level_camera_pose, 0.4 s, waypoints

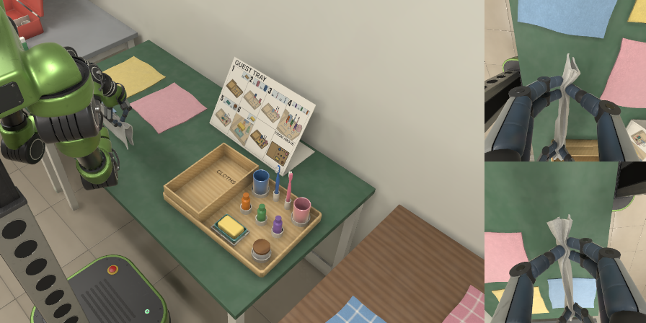R -447 1133 1296, 0 100 0, -73 0 -69, 3, tips 0 -9 143, 12 10 145, -12 11 146. L -563 1132 1419, 0 100 0, 73 -1 69, 3, tips 0 9 143, 12 -11 145, -12 -11 145. Base. Camera 1312, 0 72 69, 100 0 0
R388783574500600500427500431003t500500500i500500500m500500500 L359783605500600500573499569003t500500500i500500500m500500500 B500500500

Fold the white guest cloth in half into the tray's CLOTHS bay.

R388783574500600500427500431000t500510496i500491496m500491496 L359783605501600500572499569000t500490495i500510496m500509496 B493540416
